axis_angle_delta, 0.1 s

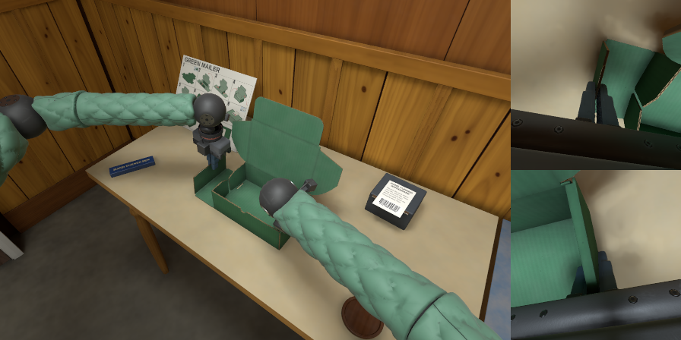R 807 -131 25, 41 -1 -91, -2 -100 0, 9. L 824 183 73, 1 11 -99, -2 -99 -11, 5. Base. Camera 360 -347 697, 57 45 -69, 60 -80 -2

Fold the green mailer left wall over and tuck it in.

right position: 0.0 0.2 -0.1; rotation: 0.09 -0.99 0.10 0.8; gripper: 0.0
left position: 0.0 0.3 0.0; rotation: -0.96 -0.27 -0.03 0.5; gripper: 0.0
base: 0.0 0.0 -0.1
